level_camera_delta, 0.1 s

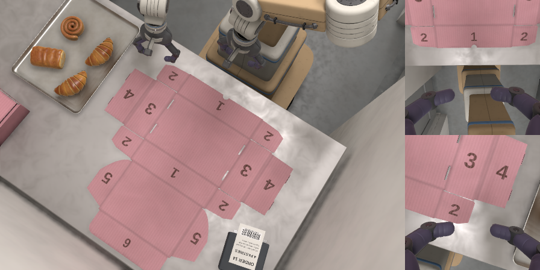R -146 1249 516, -7 97 -24, -96 0 29, 45, tips 0 -31 130, 0 30 130. L 96 1118 458, 0 100 0, -85 0 53, 45, tips 0 31 130, 0 -31 131. Base. Camera 1360, -1 98 22, 100 1 0

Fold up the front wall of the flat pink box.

R503500493496518495500t500500500i500500500 L500500500500500500501t500500500i500499500 B500500500
